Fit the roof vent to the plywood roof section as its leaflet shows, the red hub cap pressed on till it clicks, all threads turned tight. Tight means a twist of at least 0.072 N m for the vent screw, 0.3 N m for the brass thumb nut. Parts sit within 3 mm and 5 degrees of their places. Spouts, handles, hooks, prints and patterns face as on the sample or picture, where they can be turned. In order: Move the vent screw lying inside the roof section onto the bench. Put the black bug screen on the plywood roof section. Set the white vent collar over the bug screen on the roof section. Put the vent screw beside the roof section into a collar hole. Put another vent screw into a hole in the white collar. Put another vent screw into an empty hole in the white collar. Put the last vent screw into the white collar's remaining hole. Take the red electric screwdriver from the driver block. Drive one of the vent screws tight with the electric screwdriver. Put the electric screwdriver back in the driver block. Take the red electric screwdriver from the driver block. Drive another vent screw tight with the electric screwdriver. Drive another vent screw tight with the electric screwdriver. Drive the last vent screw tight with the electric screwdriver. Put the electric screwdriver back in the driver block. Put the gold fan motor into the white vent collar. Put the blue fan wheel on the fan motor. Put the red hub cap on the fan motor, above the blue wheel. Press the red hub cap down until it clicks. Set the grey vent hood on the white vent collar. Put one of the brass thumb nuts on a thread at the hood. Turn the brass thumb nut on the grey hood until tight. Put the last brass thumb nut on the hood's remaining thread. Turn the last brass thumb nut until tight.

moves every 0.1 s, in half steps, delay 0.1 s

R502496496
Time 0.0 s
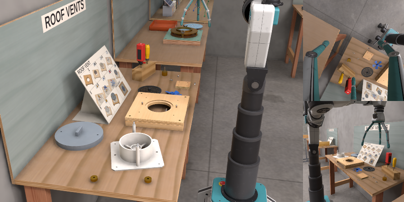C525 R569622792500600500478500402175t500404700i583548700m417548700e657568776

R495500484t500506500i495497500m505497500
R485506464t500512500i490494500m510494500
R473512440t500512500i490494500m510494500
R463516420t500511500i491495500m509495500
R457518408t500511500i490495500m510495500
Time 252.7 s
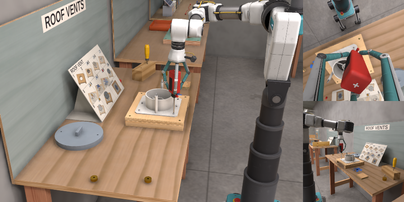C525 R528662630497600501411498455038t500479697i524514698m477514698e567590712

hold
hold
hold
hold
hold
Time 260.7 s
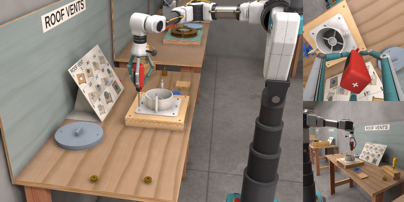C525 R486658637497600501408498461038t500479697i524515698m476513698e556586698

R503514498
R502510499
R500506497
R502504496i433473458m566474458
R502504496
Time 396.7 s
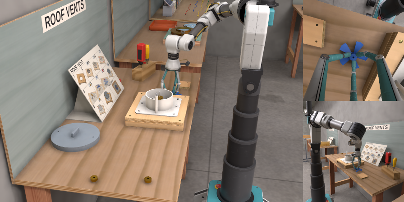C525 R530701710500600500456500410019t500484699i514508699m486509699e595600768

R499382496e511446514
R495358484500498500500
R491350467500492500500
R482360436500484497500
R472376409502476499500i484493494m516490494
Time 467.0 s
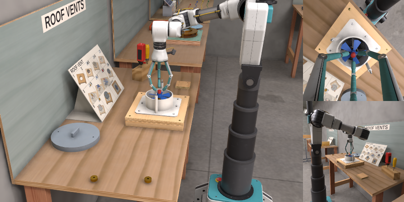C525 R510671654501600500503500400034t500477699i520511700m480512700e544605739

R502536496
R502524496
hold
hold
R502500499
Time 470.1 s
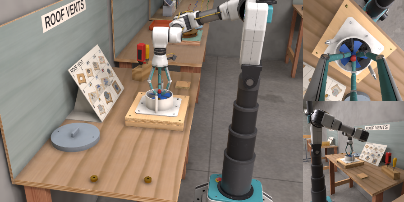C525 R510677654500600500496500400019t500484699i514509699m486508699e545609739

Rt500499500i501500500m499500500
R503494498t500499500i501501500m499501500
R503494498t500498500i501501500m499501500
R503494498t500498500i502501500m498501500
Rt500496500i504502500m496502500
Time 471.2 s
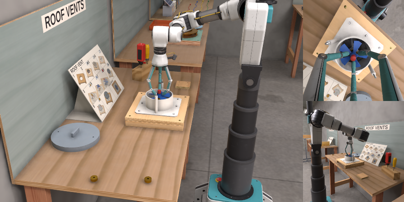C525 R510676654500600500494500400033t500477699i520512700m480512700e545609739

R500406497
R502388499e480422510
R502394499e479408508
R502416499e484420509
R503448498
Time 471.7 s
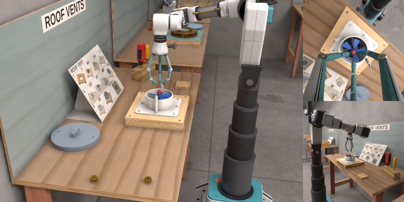C525 R510658654500600500494500400033t500477699i520512700m480512700e541595740

hold
hold
hold
hold
hold
B502505500
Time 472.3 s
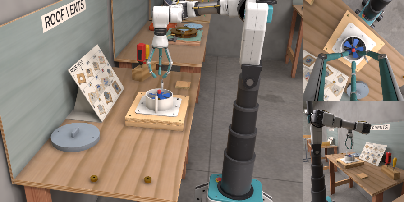C525 R510653654500600500494500400033t500477699i520512700m480512700e541592740

B506515501
B510526501
B514536501
B517545502
B520552502
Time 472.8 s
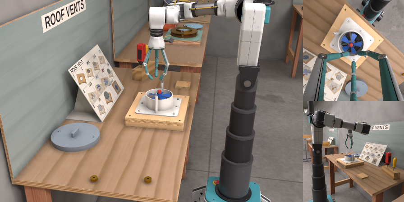C525 R503653644500600500495499400033t500477699i520512700m480512700e530592724

B522557502
B524559503
B524560503
B524560503
B523558502
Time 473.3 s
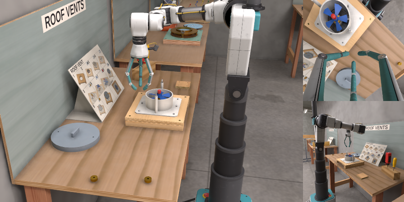C525 R485654616500600500496500400033t500477699i520512700m480512700e514592701

B521554502
B519549502
B516541502
B513532502
B509522501
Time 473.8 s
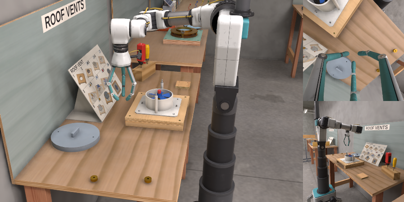C525 R467654588500600500496500400033t500477699i520512700m480512700e496592674

B505512501
hold
hold
hold
hold
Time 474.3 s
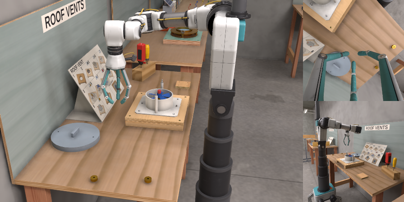C525 R465653585500600500497500400033t500477699i520512700m480512700e494592672

hold
hold
hold
hold
hold
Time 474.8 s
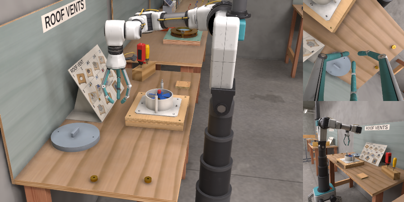C525 R465653585500600500497500400033t500477699i520512700m480512700e494592671

hold
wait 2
R502496496e500504503
Re500508503
Re497512502
Re497516502
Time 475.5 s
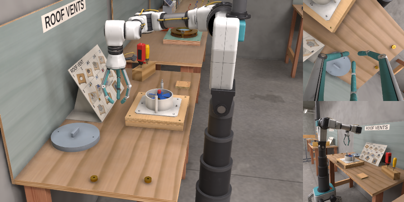C525 R465653585500600500497500400033t500477699i520512700m480512700e493593671

Re496520501
R502496499e496520501
Re496522501
Re494520502
Re493522500
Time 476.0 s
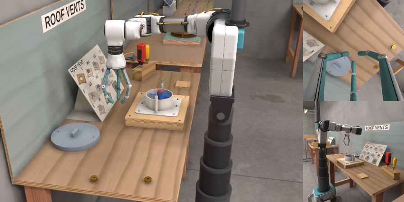C525 R465653585500600500497500400033t500477699i520512700m480512700e492596671

Re492526499
Re492528499
Re492528499
R502498496e492524499
R502500496e493522500
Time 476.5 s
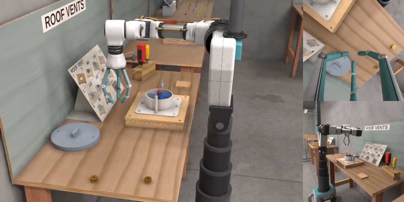C525 R465653585500600500497500400033t500477699i520512700m480512700e491601670

Re494518499
Re496514501
hold
hold
hold
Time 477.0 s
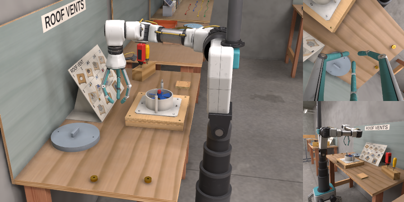C525 R465653585500600500497500400033t500477699i520512700m480512700e489604670

hold
R488510501500514500500t500498500i501501500m498501500e504490505
R472520503500530500500t500497500i503502500m497501500e507474512
R447534509500554500500e507454510
R428546514500574500500e504470505
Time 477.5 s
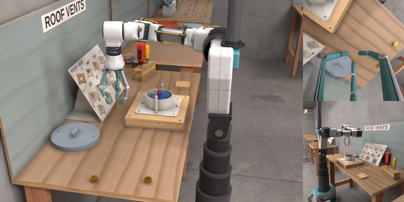C525 R461656585500600500483500401039t500474699i522513700m478513700e490601670

R412554515500590500500e500494500
R406560517500596500500e493514488
R403560517501600502500
R403562517501600502500
R403562517501600502500
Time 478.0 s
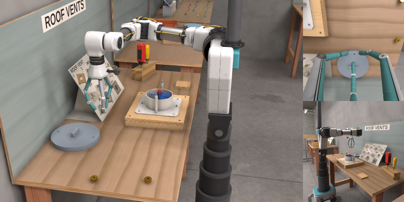C525 R443668589501600500426501432040t500474699i523514700m477513700e488602668

R403562520501600502500
R403562517501600502500
R406560517502598503500
R414556514502590503500e486528458
R424546514501580504500e487522462
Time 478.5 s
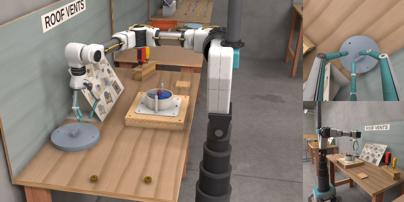C525 R423680593502600500400502495040t500474699i523514700m477513700e485609660

R441536511500562503500e490516470
R460526507500544503500
R477514502501526502500
R490504500
hold
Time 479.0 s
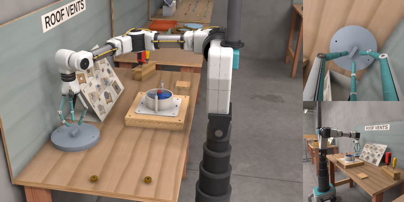C525 R414686595501600500403501525040t500474699i523514700m477513700e483611655

hold
hold
R502516499498500501500
R502532499
R502550499
R502556499
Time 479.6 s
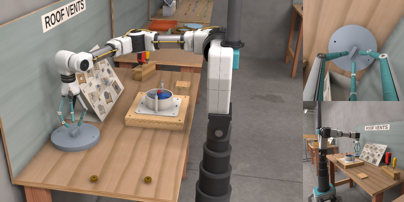C525 R414689595500600500403500526040t500474699i523514700m477513700e484613655

R502552496
R502538499
R502522499
R502510499
hold
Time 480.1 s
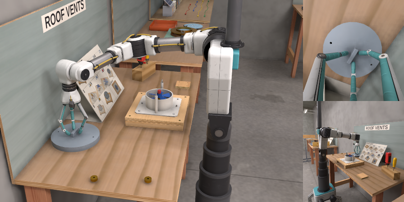C525 R414697595500600500403500526040t500474699i523514700m477513700e484617655

hold
hold
Rt500503500i498498500m503498500
Rt500508500i493495500m508496500
Rt500512500i490494500m511494500
Rt500502500i498499500m502499500
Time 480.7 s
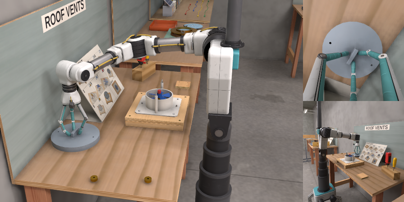C525 R414698595500600500403500526028t500480699i519510700m483510700e484618655

Rt500507498i490495497m510494497
Rt500516494i479488491m521487490
Rt500528489i467481484m533480483
Rt500528488i476482487m525481486
Rt500529488i481482489m521481488
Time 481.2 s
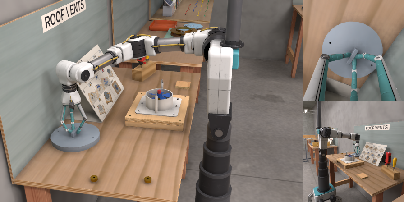C525 R414698595500600500403500526007t500485698i504506696m496506696e484618655

Rt500527489m520480488
Rt500526490i482481489m520479488
Ri483480489
Rm519478488
hold
Rt500527489i484479489m518478488
R502490496
R502478496t500528489i484479490m517478489
R502474496
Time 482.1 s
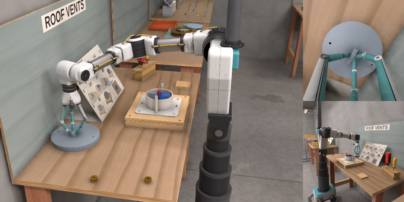C525 R414697595500600500403500526007t500485698i505505696m496505696e484617655

R502478499i485479490m515477489
R502486499
Ri486479490m515477489
hold
Rt500529488i488479491m514477490
R503494498
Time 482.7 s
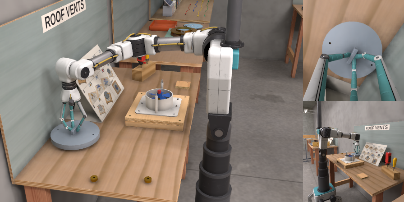C525 R414695595500600500403500526006t500484698i505505696m496505697e484616655

R503486498m513476490e504506499
R503472498e506512495
R502454499501500502500i489479492m511476490e510512490
R500438497e512506486
R502440499i490479492m511476490e511496484
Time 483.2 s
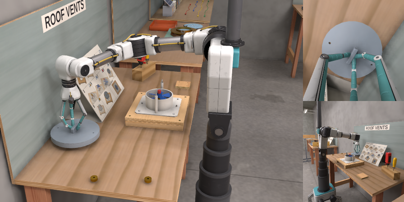C525 R414692595500600500403500526006t500484698i505504696m496504697e485618655

R503444498e508488484
R502450499500500500500i491478492m510477491e509484486
R503450498e508478484
R503446498e508476484
R503444498e507474482
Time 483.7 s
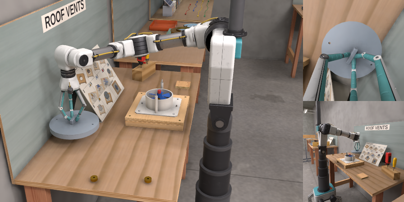C525 R414680595499600500403499526006t500483699i505504697m496504697e487614651

R502444496e507476480
R500444497e508478477
R502448499e508482474
R503458498e510490473
Rt500531487i492478492e508504474
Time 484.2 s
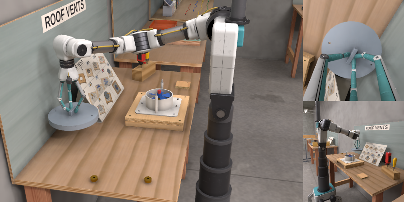C525 R414670595499600500403500526006t500483699i505504697m496504697e489611648

hold
hold
hold
hold
R520494493
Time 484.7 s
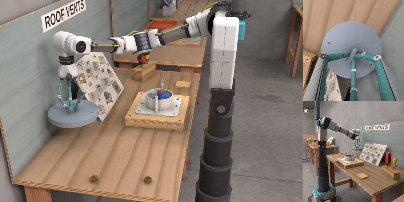C525 R414668595499600500403500526006t500483698i505503697m496504697e490612645

R539494489e508504524
R561494485e511498544
R574494482502500499500e510486554
R570496483e508482551
R558496487e506484538
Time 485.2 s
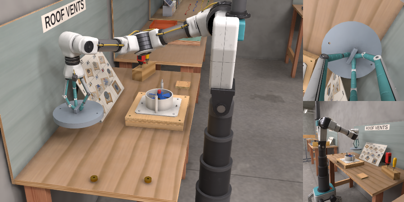C525 R421667593499600500403499526006t500483698i505503697m496504697e492612651

R536498491e502488523
hold
hold
hold
hold
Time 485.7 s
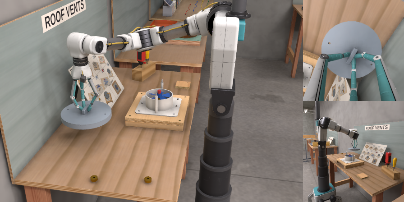C525 R428668592500600500403500526006t500483698i505503697m496504697e492610656

Rt500532486i492479492
B500502500
B499503500
B498504500
B498504500
B498505500
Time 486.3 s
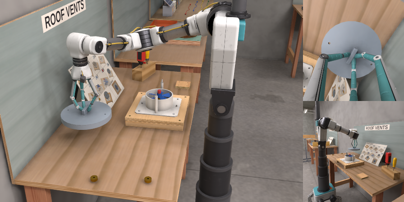C525 R429668590500600500403500526006t500483698i505503697m496504697e492610654

B497506500
B497508499
B497508499
B496509500
B496509500
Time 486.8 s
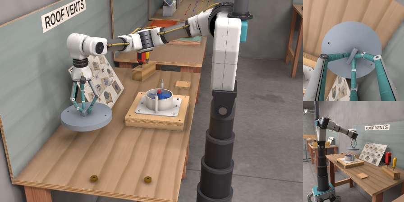C525 R429668587500600500403500526006t500483698i505503697m496504697e493610650

B496510500
B496509500
B496509500
B496509499
B496510499
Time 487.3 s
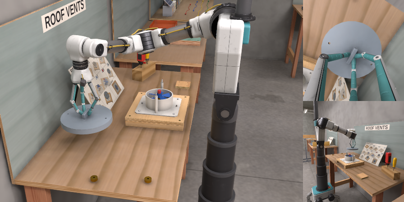C525 R431668581500600500403500526006t500483698i505503697m496504697e495610645

B496509500
Rt500533486m509478492 B496509500
B497508500
B497507499
B498506500
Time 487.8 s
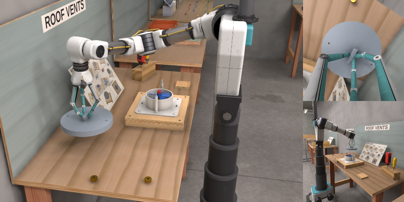C525 R432668577500600500403500526006t500483698i505504697m496504697e495610641

B498505500
B498504500
B498503500
hold
hold
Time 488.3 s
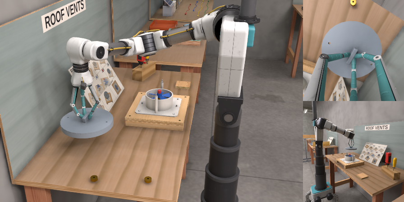C525 R432668574500600500404500526006t500483698i505503697m496504697e496610638

hold
hold
hold
hold
hold
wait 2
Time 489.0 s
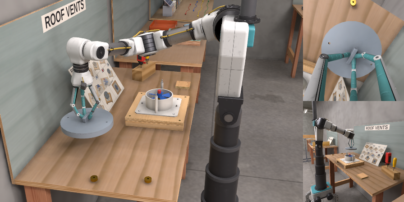C525 R432668574500600500404500526006t500483698i505504697m496504697e496610638

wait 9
B499500500
B491501500
B476502500
B461502500
B451503500
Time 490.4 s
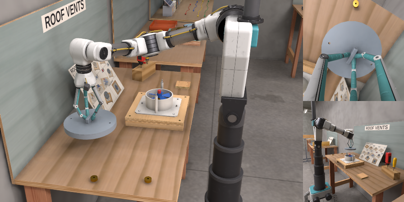C525 R438668573500600500404500526006t500483698i505504697m496504697e501610637

B450503500
B455503499
B468502499
B484502500
B497506500
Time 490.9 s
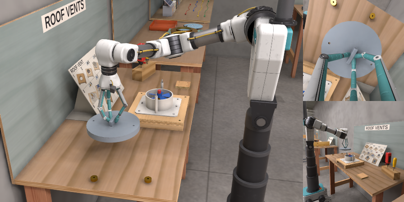C525 R461667566499600500404499526006t500483698i505503697m496504697e524610630

B502517499
B502531498
B502544497
B502554497
B501560497
